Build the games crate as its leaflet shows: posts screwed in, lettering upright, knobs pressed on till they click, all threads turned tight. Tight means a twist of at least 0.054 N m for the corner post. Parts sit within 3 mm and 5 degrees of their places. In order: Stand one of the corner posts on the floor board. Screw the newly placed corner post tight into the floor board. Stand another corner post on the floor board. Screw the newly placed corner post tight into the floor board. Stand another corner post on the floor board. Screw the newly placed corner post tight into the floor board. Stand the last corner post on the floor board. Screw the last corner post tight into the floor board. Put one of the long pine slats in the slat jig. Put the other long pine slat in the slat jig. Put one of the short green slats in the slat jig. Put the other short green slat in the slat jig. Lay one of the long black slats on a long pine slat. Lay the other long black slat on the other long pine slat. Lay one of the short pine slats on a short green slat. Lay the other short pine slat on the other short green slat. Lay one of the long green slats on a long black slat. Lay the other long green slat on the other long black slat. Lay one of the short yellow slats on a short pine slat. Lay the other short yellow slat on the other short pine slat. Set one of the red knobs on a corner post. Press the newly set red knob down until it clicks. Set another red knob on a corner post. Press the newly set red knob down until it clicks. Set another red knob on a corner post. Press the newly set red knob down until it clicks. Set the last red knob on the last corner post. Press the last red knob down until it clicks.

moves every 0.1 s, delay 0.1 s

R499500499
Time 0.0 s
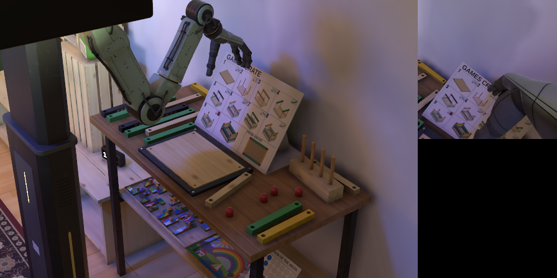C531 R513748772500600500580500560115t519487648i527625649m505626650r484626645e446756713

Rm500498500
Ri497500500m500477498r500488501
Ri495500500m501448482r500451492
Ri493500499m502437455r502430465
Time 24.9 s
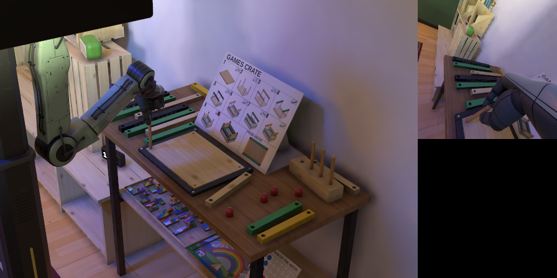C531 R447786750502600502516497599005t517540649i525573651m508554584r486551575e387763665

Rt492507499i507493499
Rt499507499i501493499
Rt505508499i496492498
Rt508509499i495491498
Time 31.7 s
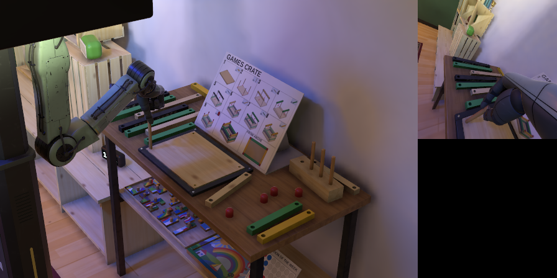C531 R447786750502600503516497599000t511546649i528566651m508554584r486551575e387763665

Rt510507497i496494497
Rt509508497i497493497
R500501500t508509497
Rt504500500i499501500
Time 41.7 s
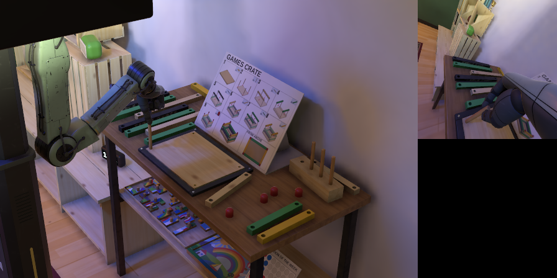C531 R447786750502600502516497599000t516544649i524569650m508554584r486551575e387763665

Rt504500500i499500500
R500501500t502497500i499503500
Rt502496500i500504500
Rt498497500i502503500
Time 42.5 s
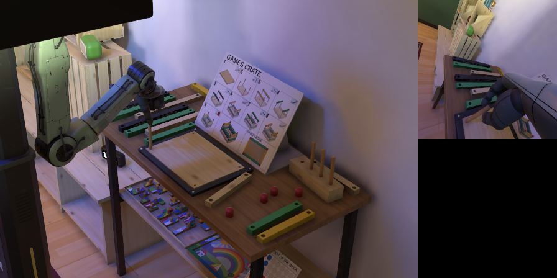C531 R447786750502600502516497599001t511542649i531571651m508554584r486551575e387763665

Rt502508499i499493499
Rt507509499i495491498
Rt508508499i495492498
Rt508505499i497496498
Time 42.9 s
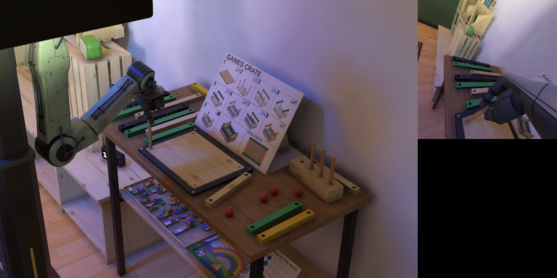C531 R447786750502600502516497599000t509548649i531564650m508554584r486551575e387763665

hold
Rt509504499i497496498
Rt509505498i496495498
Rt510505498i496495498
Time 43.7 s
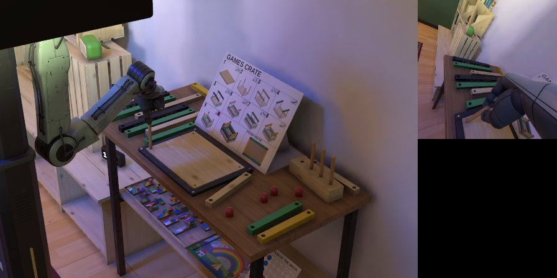C531 R447786750502600503516497599000t517543649i523569651m508554584r486551575e387763665

Rt503498500i499502500
Rt502496500i499505500
Rt500496500i501504500
Rt494499500i505502500
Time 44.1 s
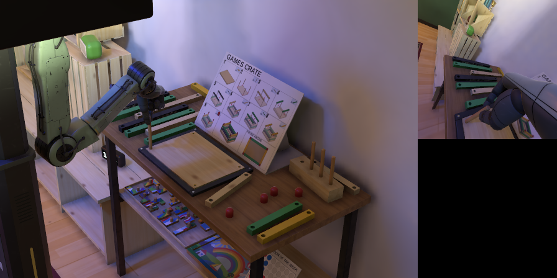C531 R447786750502600503516497599003t521541649i521572651m508554584r486551575e387763665

Rt489503500i510497500
Rt488506500i511494500
Rt492507500i507493500
Rt499507499i501493499
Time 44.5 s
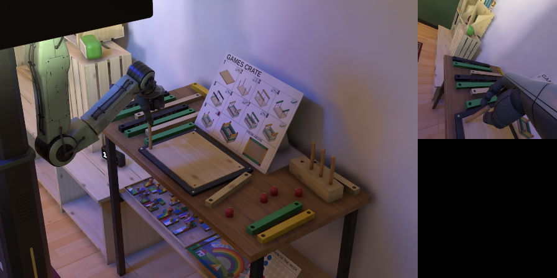C531 R447786750502600502516497599000t508543649i533569651m508554584r486551575e387763665

Rt505508499i496492498
Rt508509499i495491498
Rt508505500i496495499
Rt508504499i497496498
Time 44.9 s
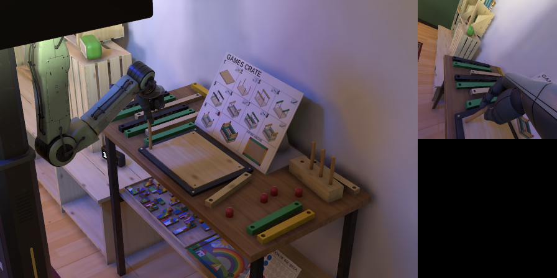C531 R447786750502600503516497599000t509549649i531564651m508554584r486551575e387763665

R500502500t509504499
Rt509505498i497496497
Rt510506498i497495497
Rt510506498i496494498
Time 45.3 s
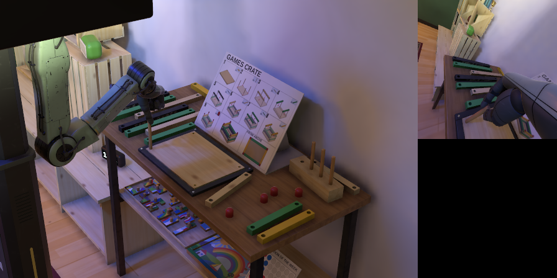C531 R447786750502600502516497599000t512546648i528567650m508554584r486551575e387763665

Rt510507498i496493498
Rt509508497
Rt508509497
Rt504499500i498501500
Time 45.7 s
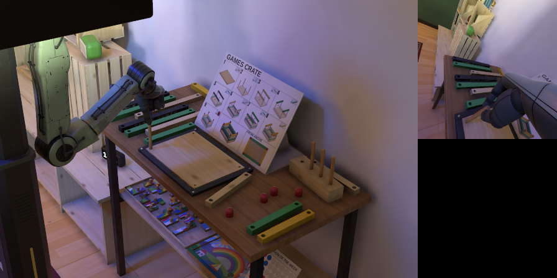C531 R447786750502600503516497599000t517544649i523569651m508554584r486551575e387763665

Rt503496500i498504500
Rt502496500i499504500
Rt497498499i503502499
Rt491501500i508499500
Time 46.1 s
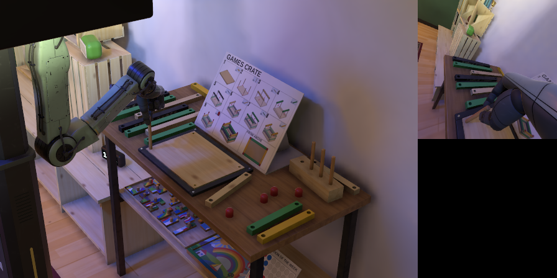C531 R447786750502600502516497599004t520540649i521573651m508554584r486551575e387763665

Rt488505500i511496500
Rt490507500i510494500
Rt496507500i504494499
Rt503508499i498492498
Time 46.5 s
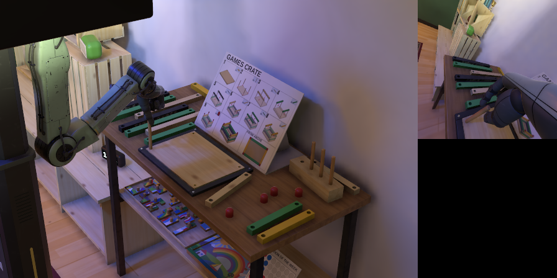C531 R447786750502600502516497599000t507545648i534568651m508554584r486551575e387763665

Rt508509499i495491498
Rt509505500i496494499
Ri497496499
Rt508504499i497496498
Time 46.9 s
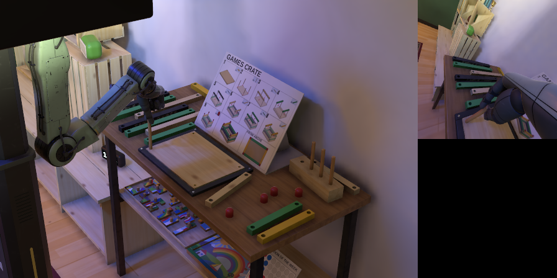C531 R447786750502600503516497599000t510548649i530564651m508554584r486551575e387763665

Rt509505499i497496498
Rt510505498i496496498
Rt511505498i496496498
Rt511506498i496495498
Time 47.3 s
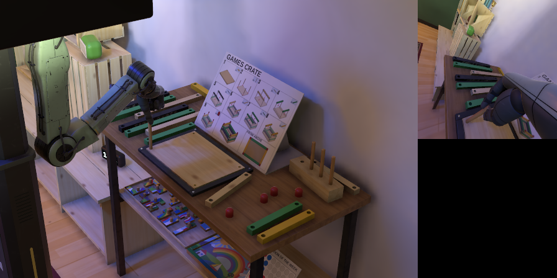C531 R447786750502600503516497599000t512546649i527566651m508554584r486551575e387763665

Rt509508497i497494497
Rt506508497
Rt501507498
Rt499501499i499499499
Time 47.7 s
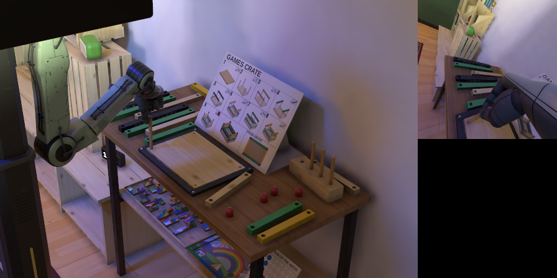C531 R446786750502600502516497599000t523547648i523566650m508554584r486551575e387763665

Rt498494500i499505500
Rt498492501i499507501
Rt498493501
hold
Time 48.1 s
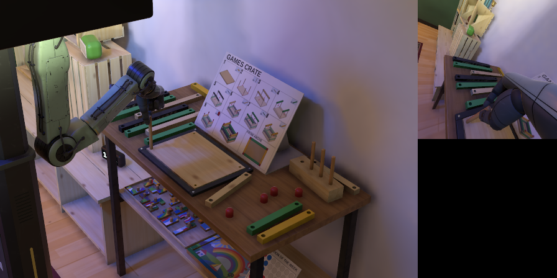C531 R447786750502600503516497599003t521541648i522572650m508554584r486551575e387763665

Rt498499500
Ri501501500
Rt501500500i500501500
Rt500499500m500499504r500499503
Ri499500500m500498505r500498505
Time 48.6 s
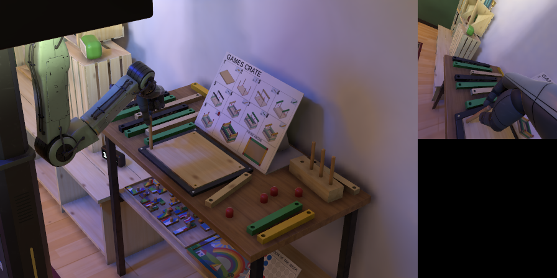C531 R447786750502600502516497599006t520539649i522574650m508554584r486551575e387763665

Rt499500500i499498500m500499505
R501501500499500501500t499504500i500495500r500499502
R502501501497500502500t500505500i501494500m500500501
R502501501t500505500
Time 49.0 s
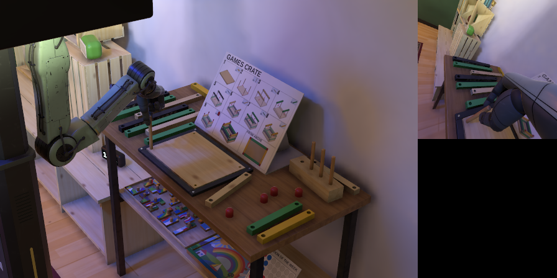C531 R447786750502600502516498599004t520539649i521572651m508553589r486549579e387763666

Rt500504500i500499499
Rt500505499i501493498
Rt501511496i502485495m500500496r500500497
Rt502517493i504479492r500500496
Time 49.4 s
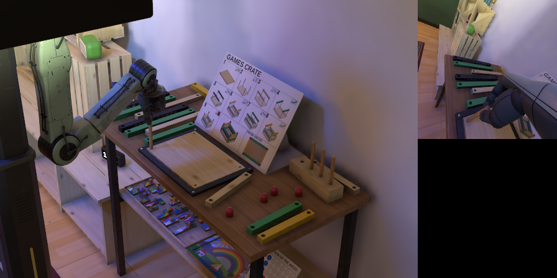C531 R448786750501600500516500599000t520543649i522570651m508553590r487549580e389764667

Rt502518493i504479492m500500496
R501500499500505500500m500500496r500500497
R500500499500512500500m500500496r500500497
R500501500500516500500m500500496r500500497
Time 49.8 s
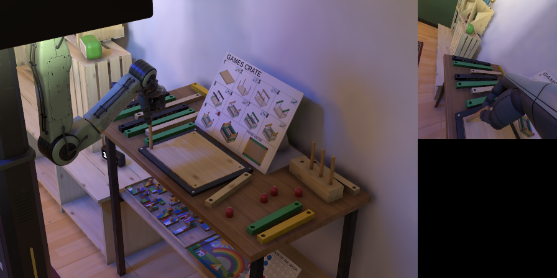C531 R448786750500600500519500598000t520544648i524568650m508553584r487549575e388763666

R500501500500518500500m500500496r500501497
R500500499500518500500
R500500499500517500500t503518494m500500497r500501497
R500501500500517499500
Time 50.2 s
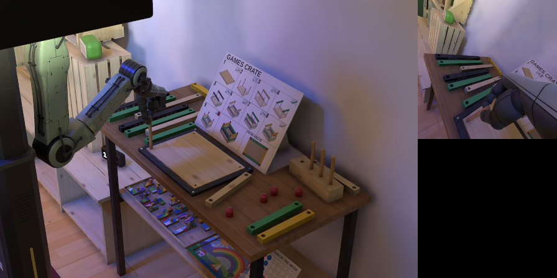C531 R448786750500600500544500590000t518544648i524568650m508553579r487550571e386763662

R501501500500517499500t506518494m500501497r500501497
R501500499500512500500
R501500499500505500500
hold
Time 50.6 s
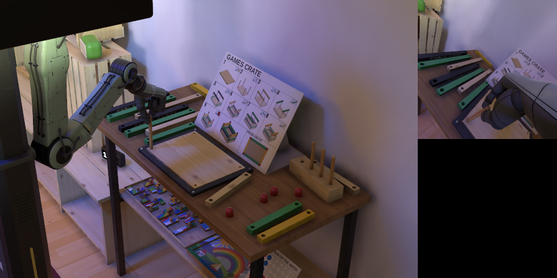C531 R448786751500600500564500577000t517544648i525567650m508554576r486551568e385763660

Rt508519494i500482493r500501499
hold
R500501499500505500500
R501501498500512500500
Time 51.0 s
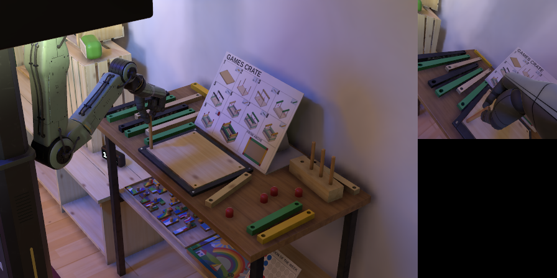C531 R448786751500600500564500577000t517543648i522567650m508554575r486552567e385763660

R501501498500511500500t509519493
hold
R500502499499501500500
hold
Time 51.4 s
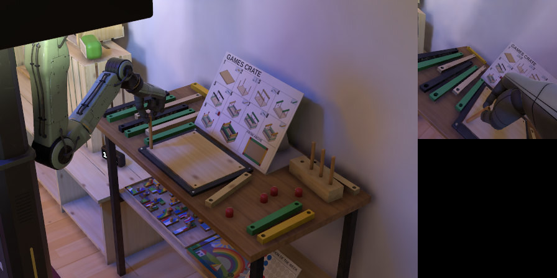C531 R448786751501600501574499568000t517543648i522568650m508554575r486552567e386763659

Rt509517494i503484494
Rt504508498i501493498
Rt499500500i500501500
Rt500499500
hold
Rt500499500i500500499
R500501499t500498500i500501500
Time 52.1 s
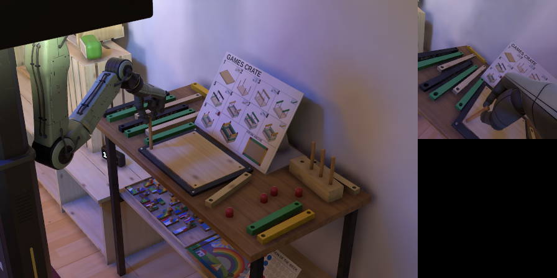C531 R448786750501600500574500568001t517541648i522570651m508554575r486552567e386763659

Rt500494500i499506500m500500502r500499502
Rt501495500i498507499r500498506
Rt502497500i499505499m500499508r500499506
Ri500502500m500499505r500499507
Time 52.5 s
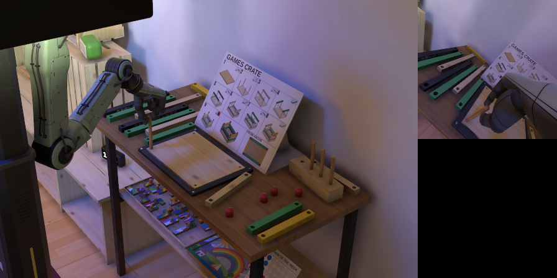C531 R448786750500600500574500568009t518536648i521576650m508554577r487550571e386763659

Rm500499508r500499506
Rm500500506r500499505
Ri500499500m500500506r500499503
hold
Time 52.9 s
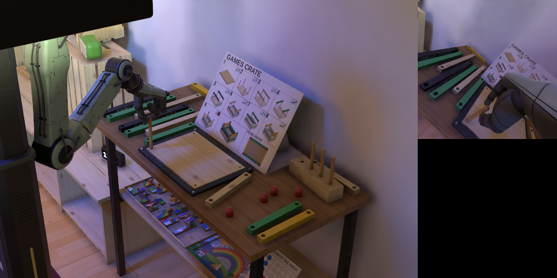C531 R448786750500600500574500568009t519536648i521577650m508552587r487549578e386763659

hold
R500501500500498500500r500500501
R500501500500494500500
R500501500500489500500
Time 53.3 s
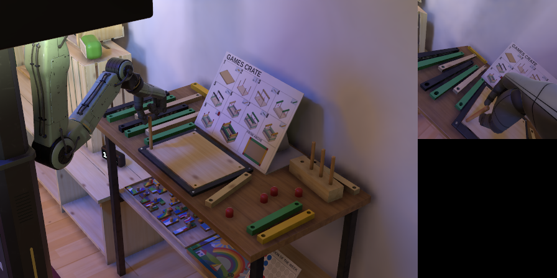C531 R448786750500600500572500569009t519536648i521577650m508552589r487548580e386763659

R500501500500485500500
R500501500500483500500
R500501500500482500500
R500501500500482501500
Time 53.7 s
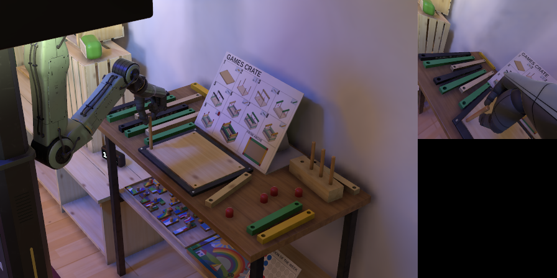C531 R448786750501600500554500584009t519536648i521577650m508552589r487548580e385763660

R500502500500482501500
R500501501500482500500
R500501501500483500500
R500501500500487501500
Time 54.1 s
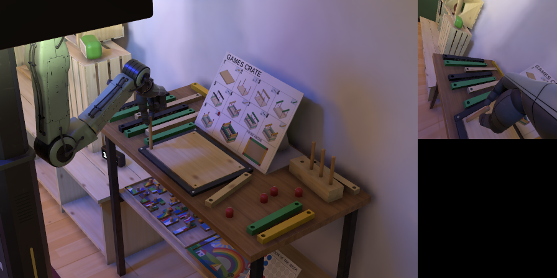C531 R448786750501600500528500596009t519536648i521577650m508552589r487548580e387763664

R500501500500491501500
R500501500500495500500
R500501500500498500500
hold
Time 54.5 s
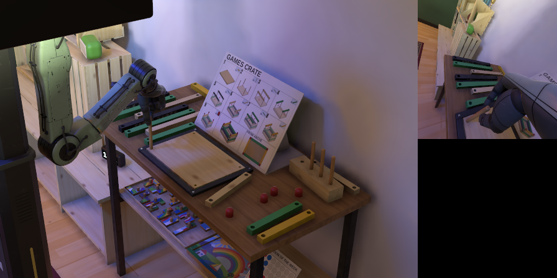C531 R448786750500600500516500599009t519536648i521577650m508552589r487548580e389764667

hold
R500502499t501502500i500498500
Rt500504500i500495500
Rt500504500
Rt500504500i500495500
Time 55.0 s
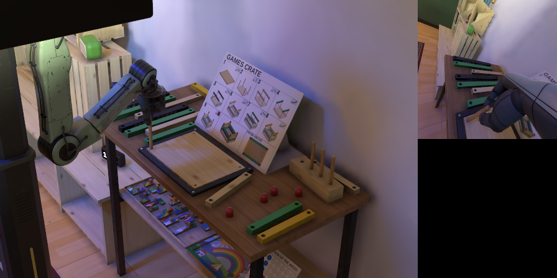C531 R448786750500600500516500599005t519539648i521573650m508552589r487548580e389764667

Rt500503500i500495500
Rt500503500i500499500
Rt500503500
R500501499500501500500t500501500
R500501499500507500500t500505499i501491498m500500499r500500499
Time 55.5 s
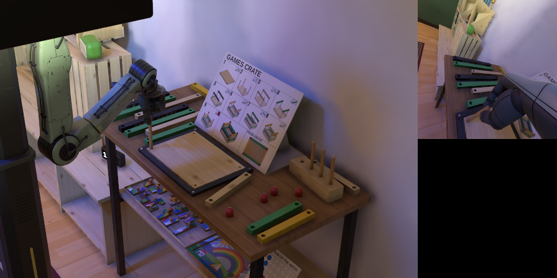C531 R448786750500600500516500599000t519542649i521571651m508552589r487548580e389764667

R500501500500514500500t501509497i502486496m500500496r500500496
R500501500500517500500t501507498i502489497
R500501499500518500500t502508497i502488496m500500496r500500496
R501501499500518500500t502511497i502487496m500500496r500500497
